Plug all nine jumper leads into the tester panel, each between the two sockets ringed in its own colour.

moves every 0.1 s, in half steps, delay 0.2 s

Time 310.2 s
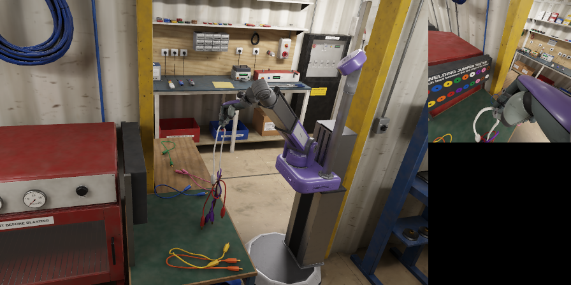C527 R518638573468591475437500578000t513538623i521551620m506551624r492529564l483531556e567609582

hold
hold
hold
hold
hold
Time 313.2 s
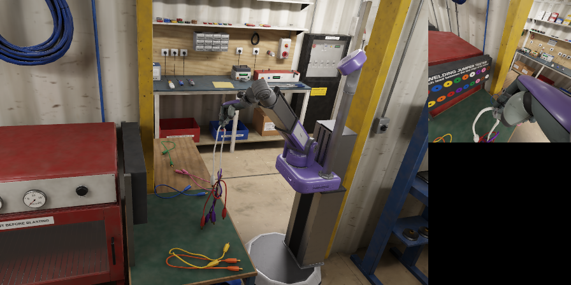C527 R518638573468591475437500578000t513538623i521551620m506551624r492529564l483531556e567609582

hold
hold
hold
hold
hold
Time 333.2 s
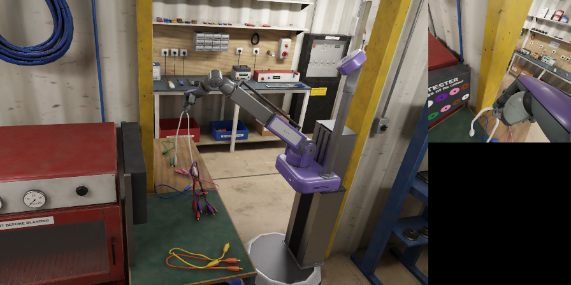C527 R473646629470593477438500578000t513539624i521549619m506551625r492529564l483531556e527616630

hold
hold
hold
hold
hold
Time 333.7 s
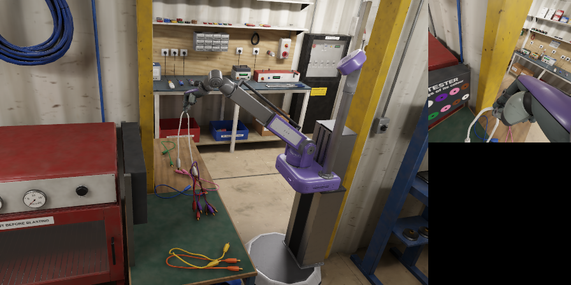C527 R473646629470593477438500578000t513539624i521549619m506551625r492529564l483531556e527616630

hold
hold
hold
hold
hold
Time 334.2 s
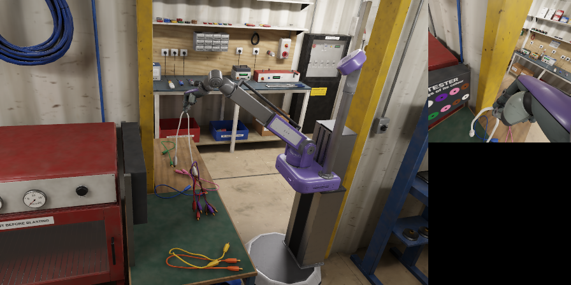C527 R473646629470593477438500578000t513539624i521549619m506551625r492529564l483531556e527616630

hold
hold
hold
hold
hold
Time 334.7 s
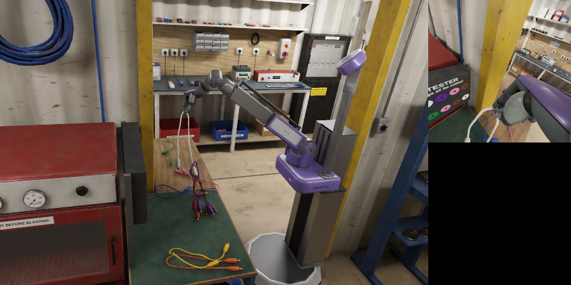C527 R473646629470593477438500578000t513539624i521549619m506551625r492529564l483531556e527616630

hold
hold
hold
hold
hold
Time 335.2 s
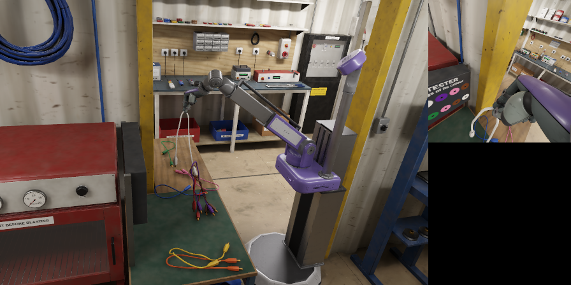C527 R473646629470593477438500578000t513539624i521549619m506551625r492529564l483531556e527616630

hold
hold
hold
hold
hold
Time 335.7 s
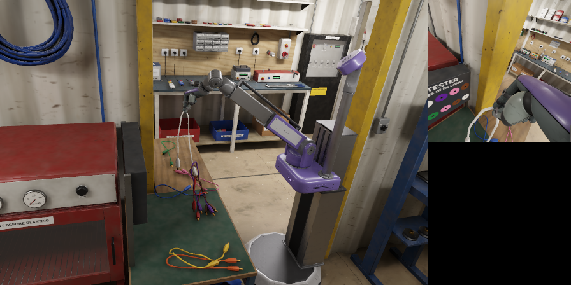C527 R473646629470593477438500578000t513539624i521549619m506551625r492529564l483531556e527616630

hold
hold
R508494481504490504500t507538478i498486493m497479487l500500501
R518488452507480509500t507539476i497485492m497478486
R528484415509474513500
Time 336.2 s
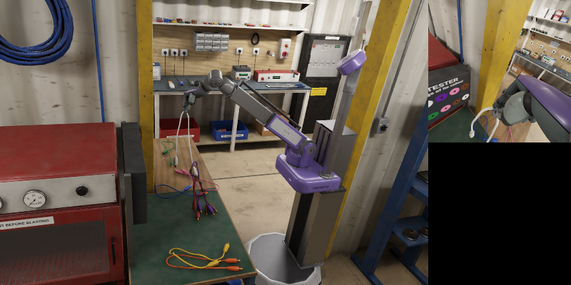C527 R473646629470593477437499578000t513539624i521549619m506551625r492529564l483531556e528616629

R535484388509474513500
R542488369509476513500t506540476i495486493
R541500365507476513500i495486493
R540532370505474514500
R533574382505474514500
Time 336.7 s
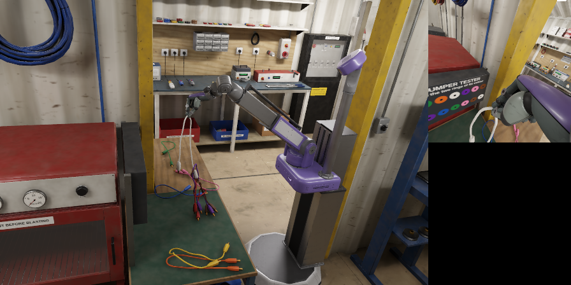C527 R481644603465591478423486562000t516539624i524548619m507550624r492529564l483531557e540618609

R525638407506474516500
R518652432505476514500
R512494453503484508500
R509338463
R509440471
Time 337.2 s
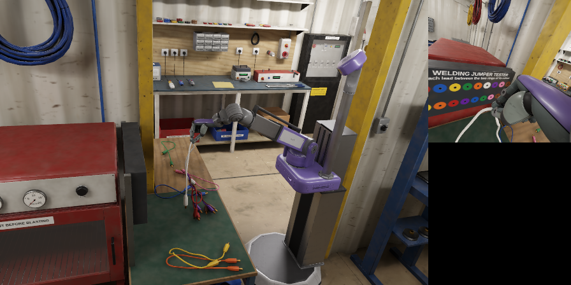C527 R487669577460588476414473543000t516539624i523547619m507550624r492529564l483531557e549641595

R505632473498500500500
R501558474
R502374478
R505444485
R505632487
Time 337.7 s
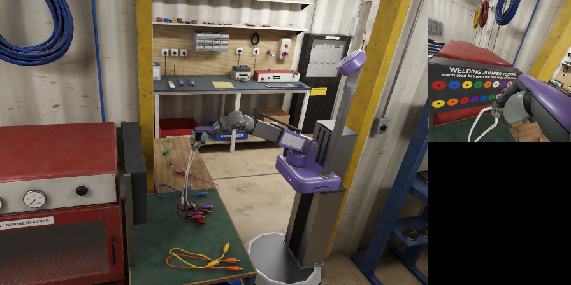C527 R488659568459588475414472543000t515539624i523547619m507550624r492529564l483531557e549630588

R501560486
R501348490
R506296499
R506388503
R500472502
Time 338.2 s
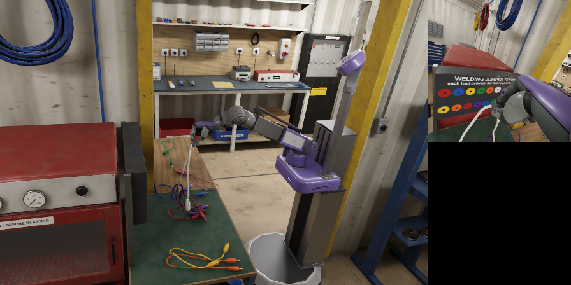C527 R488646564459588475414473543000t515539624i523547619m507550624r492529564l483531557e549620584

R498494502
hold
R503498506
hold
hold
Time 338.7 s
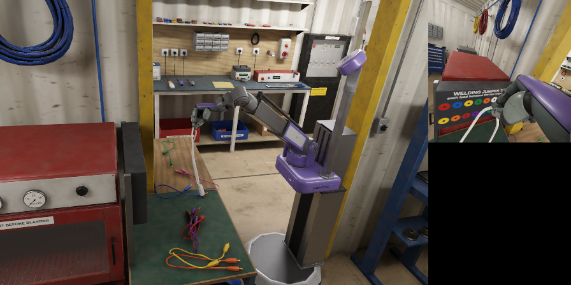C527 R488639564460588475414473543000t515539624i523547619m507550624r492529564l483531557e549617584

hold
hold
hold
hold
hold
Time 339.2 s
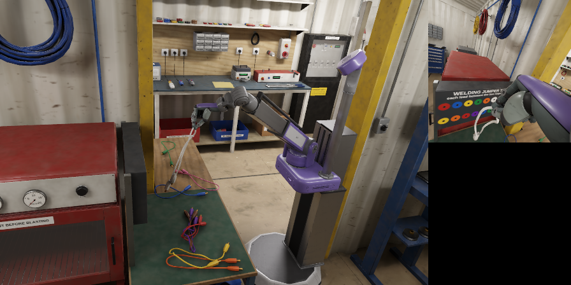C527 R488639564460588475414473543000t515539624i523547619m507550624r492529564l483531557e549617584

hold
hold
hold
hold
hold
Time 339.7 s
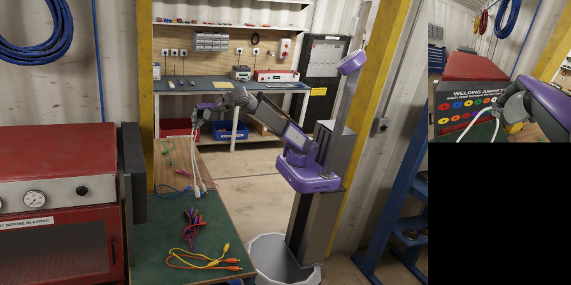C527 R488639564460588475414473543000t515539624i523547619m507550624r492529564l483531557e549617584

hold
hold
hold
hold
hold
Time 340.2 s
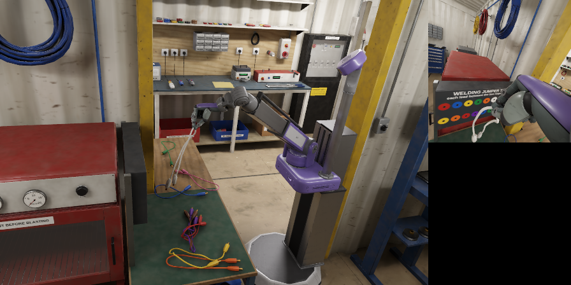C527 R488639564460588475414473543000t515539624i523547619m507550624r492529564l483531557e549617584

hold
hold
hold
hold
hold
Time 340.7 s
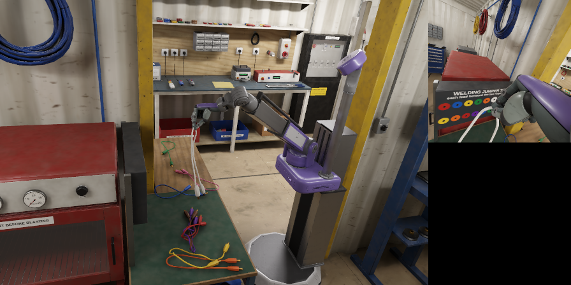C527 R488639564460588475414473543000t515539624i523547619m507550624r492529564l483531557e549617584

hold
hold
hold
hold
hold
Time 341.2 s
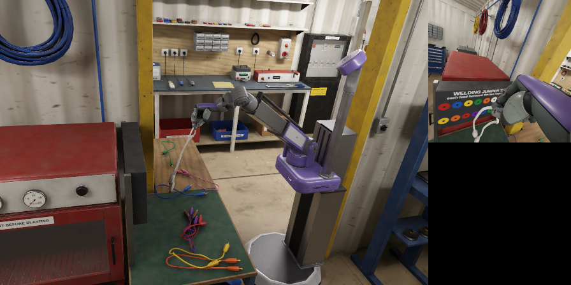C527 R488639564460588475414473543000t515539624i523547619m507550624r492529564l483531557e549617584

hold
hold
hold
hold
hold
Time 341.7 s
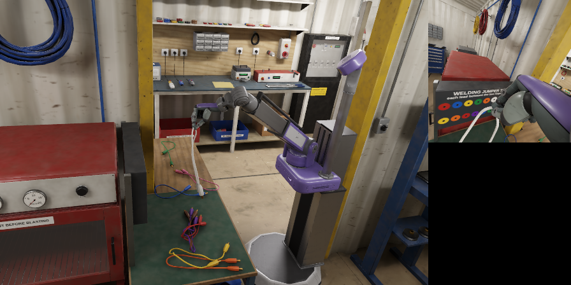C527 R488639564460588475414473543000t515539624i523547619m507550624r492529564l483531557e549617584

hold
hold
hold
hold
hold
